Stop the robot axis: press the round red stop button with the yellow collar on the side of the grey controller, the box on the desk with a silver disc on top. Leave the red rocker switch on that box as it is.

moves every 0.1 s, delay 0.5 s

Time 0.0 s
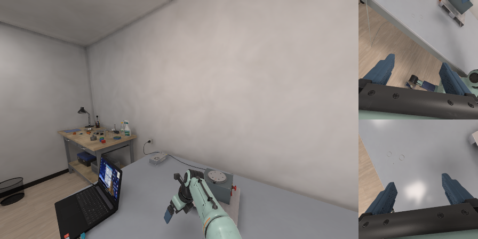C509 R499630368468592524574508567094e530577279 L417630274541561568591465476094e448585184

hold
R508501503501501500500
R521503507504504501460
R538506513507507502460
R552508518510509502460
R562509521511511503460
R567510523512512503476
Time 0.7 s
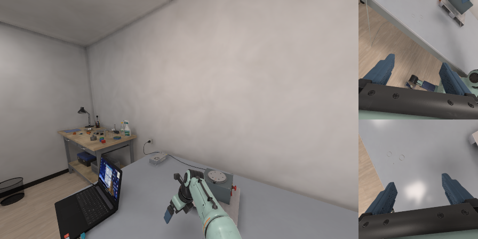C509 R499630368468592524574508567094e530577279 L417630274541561568591465476094e448585184

R569510523512512503500
R570511524513512502500
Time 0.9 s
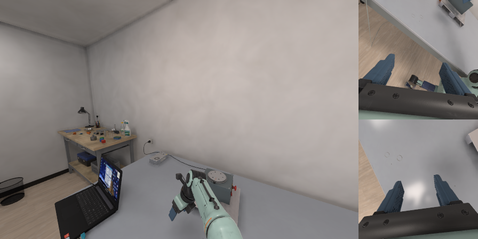C509 R503630369468591527575507566054e530577279 L417630274541561568591465476094e448585184

R570510524513512502500
R570511524513513502500
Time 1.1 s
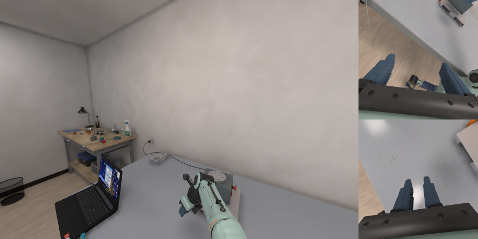C509 R514632373469588535579504561014e531577277 L417630274541561568591465476094e448585184

R569511525512513503500
R569511525512513503500
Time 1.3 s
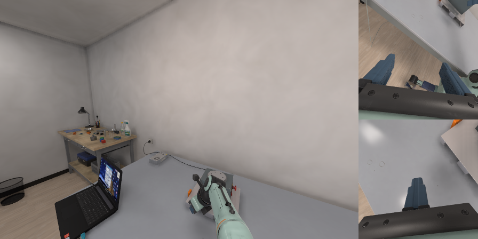C509 R522633376469586541582502557000e531577277 L417630274541561568591465476094e448585184

R569511526512512503500
R569510526513512502500
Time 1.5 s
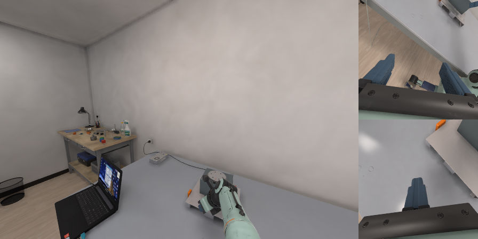C509 R533635379471582549586500551000e533577278 L417630274541561568591465476094e448586184

R569511526513513502500
R569511526513513502500
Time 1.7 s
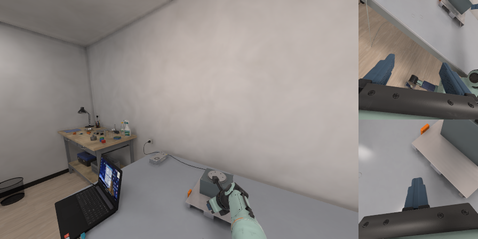C509 R545637383473578557589497545000e535577280 L417630274541561568591465476094e448586184

R569511527513513503500
R568512528513512503500
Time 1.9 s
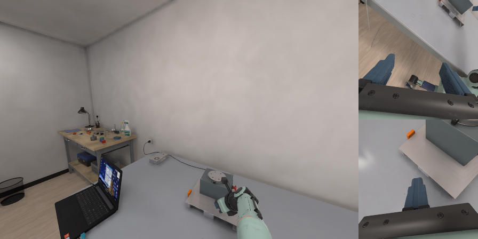C509 R555638388476573564592497539000e537579284 L417630274541561568591465476094e448585184

R568512529513512503500
R566512531513512503500e531530534
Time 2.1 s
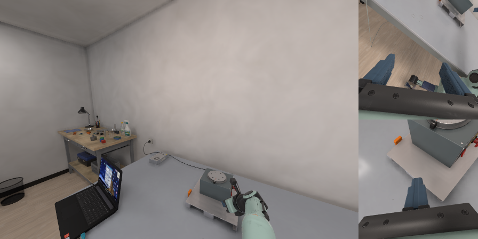C509 R567640392479568570595496532000e540580288 L417630274541561568591465476094e448585184

R565513533513513503500
R563514535513513503500
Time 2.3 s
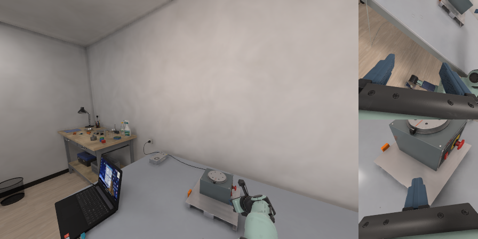C509 R578642396484563576597495525000e542583294 L417630274541561568591465476094e448585184

R557515537512512503500
R548515539511511502500
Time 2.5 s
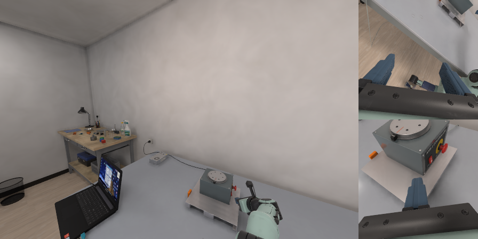C509 R589644401488557581598495518000e546587300 L417630274541561568591465476094e448585184

R533514537510509502500
R519512533508507502500
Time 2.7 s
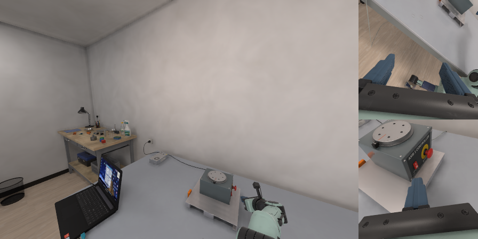C509 R602646407494550586599496510000e553594308 L417630274541561568591465476094e448585184

R507508524506505502500
R501505515
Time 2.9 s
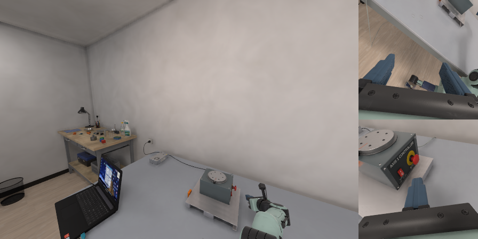C509 R610648411498545589600497504000e556597311 L417630274541561568591465476094e448585184

hold
R499500502
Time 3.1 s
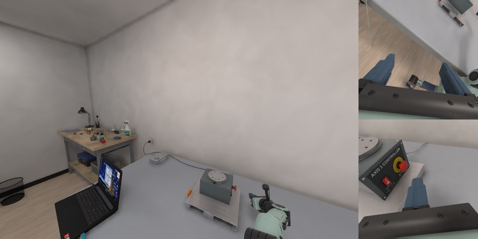C509 R619651419504539592600498497000e563607317 L417630274541561568591465476094e448586184

hold
hold
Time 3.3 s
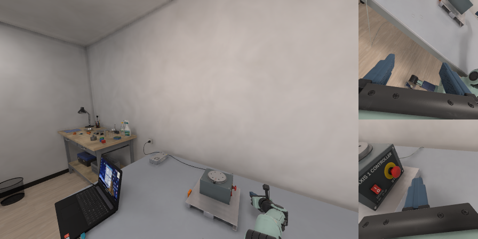C509 R621653423506536593600499494000e564610318 L417630274541561568591465476094e448586184

R491507513
R483514526
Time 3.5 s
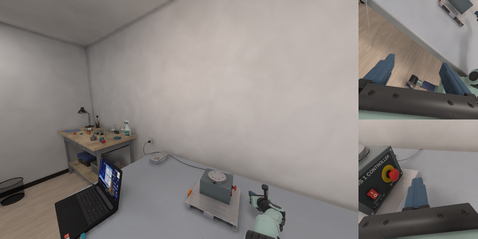C509 R621654425507534594600500492000e565612320 L417630274541561568591465476094e448586184

R476518535
R475517535
R478513528
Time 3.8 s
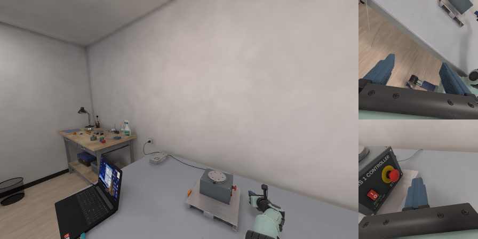C509 R621654425507534594600500492000e565612320 L417630274541561568591465476094e448586184

R483509520
R489505512
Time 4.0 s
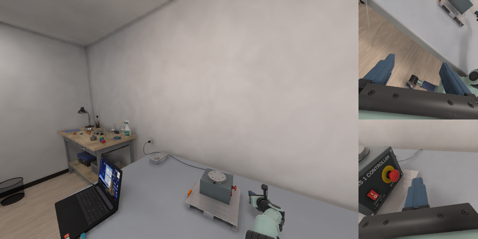C509 R621654426507534594600500492000e565613320 L417630274541561568591465476094e448585184

hold
R498501502
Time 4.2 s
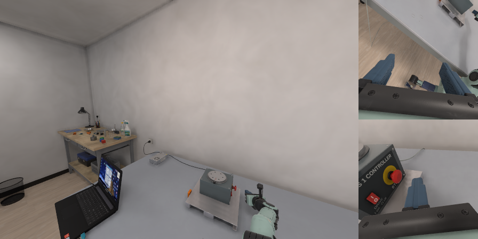C509 R617657432507534594600500492000e565616323 L417630274541561568591465476094e448586184

hold
hold
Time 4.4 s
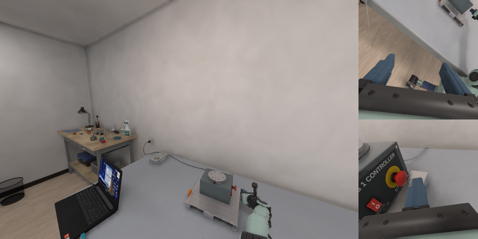C509 R613659437507534594600500492000e564620325 L417630274541561568591465476094e448586184

hold
R498500501
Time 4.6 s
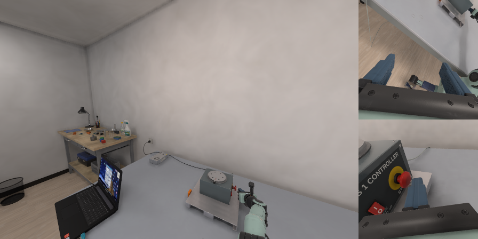C509 R611660439507534594600500492000e564621326 L417630274541561568591465476094e448586184

R496500502
R494499504
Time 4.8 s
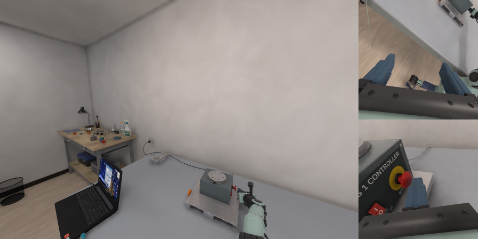C509 R610661440507534594600500492000e563621326 L417630274541561568591465476094e448586184

R495499503
R496499503
hold
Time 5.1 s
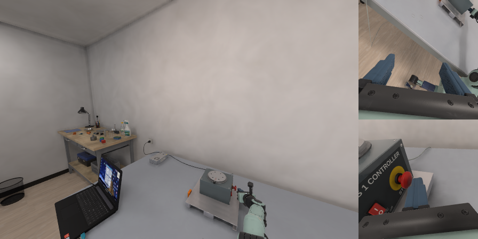C509 R610661440507534594600500492000e563621326 L417630274541561568591465476094e448586184

R497500502
R497500502
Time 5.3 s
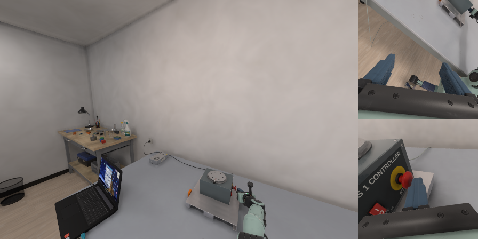C509 R610661440507534594600500492000e563621326 L417630274541561568591465476094e448586184

R496500503500500500500
R495500503
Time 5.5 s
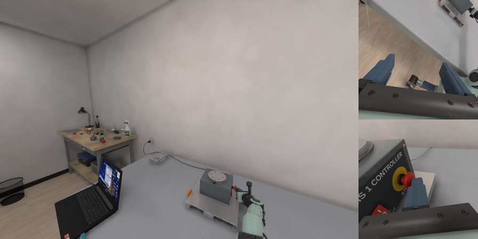C509 R609661441507534594600500492000e563621326 L417630274541561568591465476094e448586184

hold
R494500504
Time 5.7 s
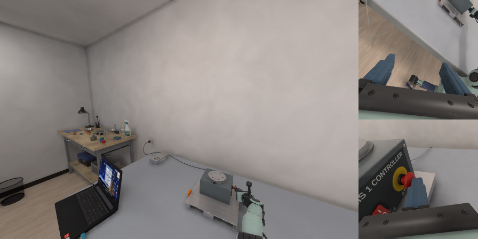C509 R609661441507534594600500492000e563621327 L417630274541561568591465476094e448586184

hold
R493500504
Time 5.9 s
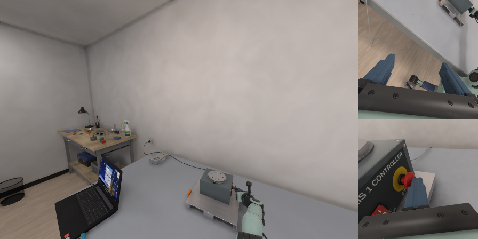C509 R609661441508534594600500492000e563621327 L417630274541561568591465476094e448586184

hold
R493500505
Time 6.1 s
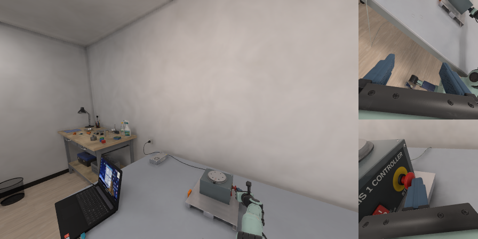C509 R608661441508534594600500491000e562621327 L417630274541561568591465476094e448586184

R495500503
R495500503
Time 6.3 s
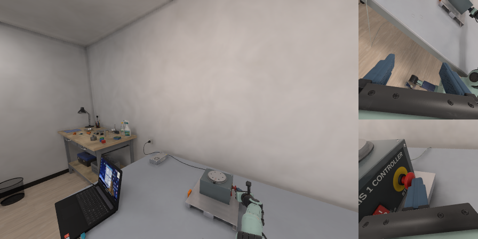C509 R608661441509534594600500491000e562621327 L417630274541561568591465476094e448586184

R494500503
R494500504
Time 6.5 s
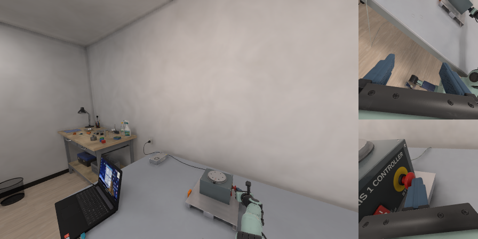C509 R608661441508534594600500491000e562621327 L417630274541561568591465476094e448586184

R493500504
hold
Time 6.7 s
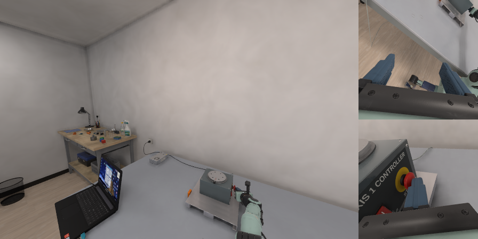C509 R607660442508534594600500491000e562621327 L417630274541561568591465476094e448586184

hold
R505500497
R518500489
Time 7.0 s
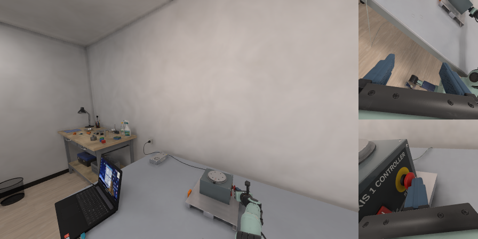C509 R607660442509534594600500491000e561621327 L417630274541561568591465476094e448586184

R531497475
R540492462500500500540
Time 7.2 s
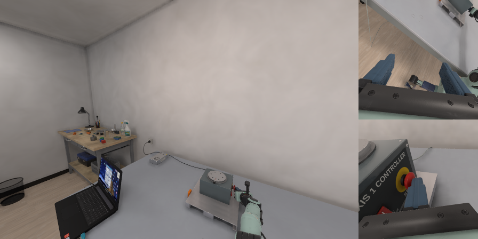C509 R607660442509534593600500491000e561621327 L417630274541561568591465476094e448586184

R538480453500500500540
R531471449500500500540
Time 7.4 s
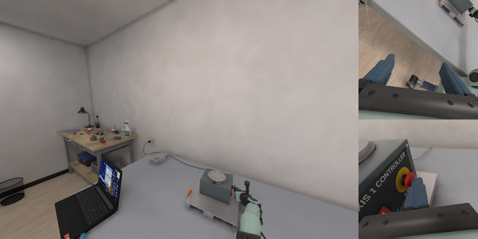C509 R607660442509534593600500491000e561621327 L417630274541561568591465476094e448586184

R526465449500500500540
R521466452500500500540
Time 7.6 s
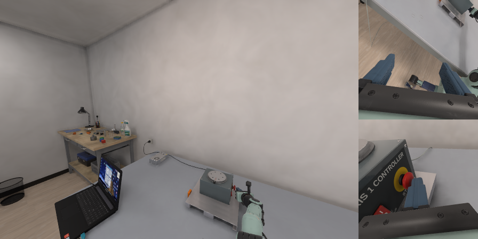C509 R609660440508534594600500492000e562621326 L417630274541561568591465476094e448586184

R517472461500500500540
R512480472500500500540
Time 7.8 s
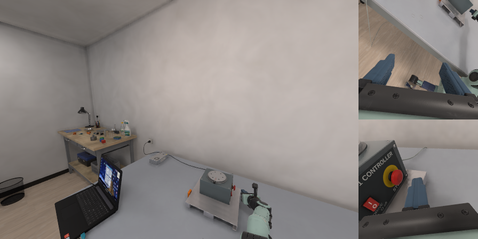C509 R616659434508534594600500492000e565619324 L417630274541561568591465476094e448586184

R507488483500499500540
R503495492500499500513
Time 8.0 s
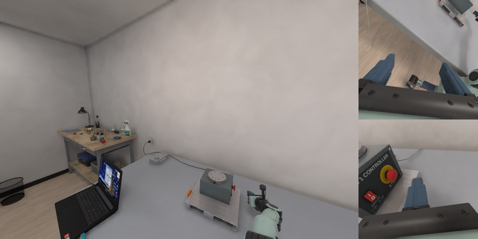C509 R621654425508534594600500492000e566614321 L417630274541561568591465476094e448586184

hold
hold
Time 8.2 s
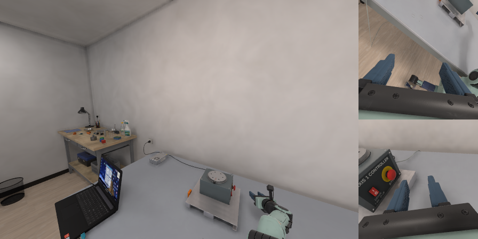C509 R625649418508534594600500492052e565609317 L417630274541561568591465476094e448586184

hold
hold
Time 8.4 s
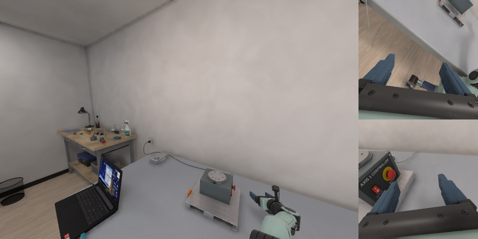C509 R627645413508534594600500491092e565605315 L417630274541561568591465476094e448586184

hold
hold
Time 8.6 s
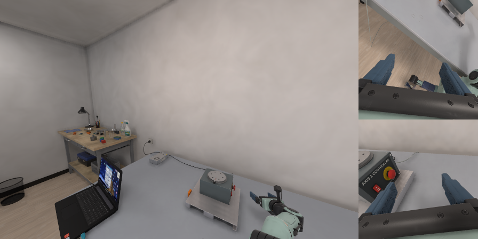C509 R627645412507534594600500492094e565604314 L417630274541561568591465476094e448586184

hold
hold
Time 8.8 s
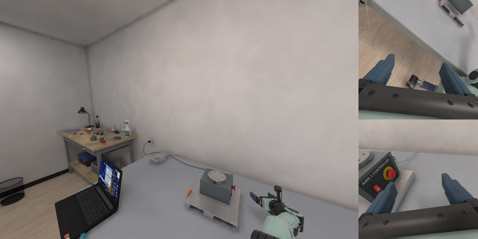C509 R627645412507534594600500492094e565604314 L417630274541561568591465476094e448586184

hold
hold
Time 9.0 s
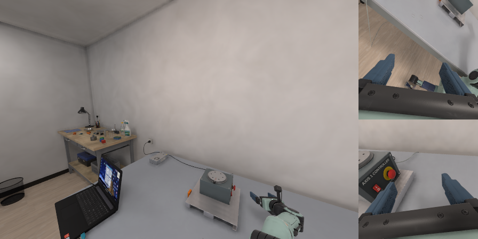C509 R627645412507534594600500492094e565604314 L417630274541561568591465476094e448586184

hold
hold
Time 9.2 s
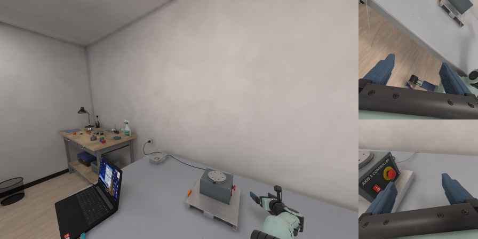C509 R627645412507534594600500492094e565604314 L417630274541561568591465476094e448586184

hold
hold
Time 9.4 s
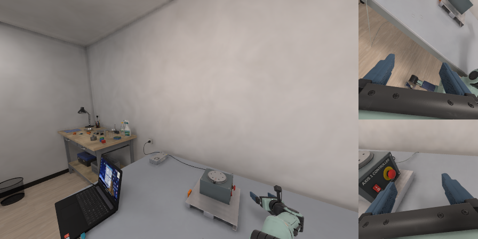C509 R627645412507534594600500492094e565604314 L417630274541561568591465476094e448586184

done
